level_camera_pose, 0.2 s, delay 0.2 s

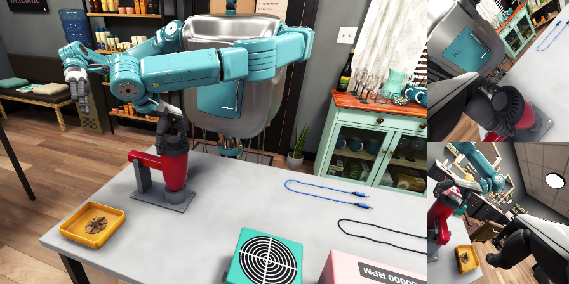R -372 245 631, 16 89 -42, 32 -45 -83, 18, tips 15 23 124, 15 70 125, 7 43 74. L -111 309 556, -1 100 0, -47 0 -88, 82, tips 13 1 125, 24 -99 127, 6 -94 125. Base. Camera 518, 1 48 88, 100 -1 0
R407561408516589458532455417018t500500500i500500500m500500500 L472577389499600500453500412082t500500500i500500500m500500500 B500500500

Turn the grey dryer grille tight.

Ri501500500 L473577389499600500491500400096t502510499i500495499m500489500
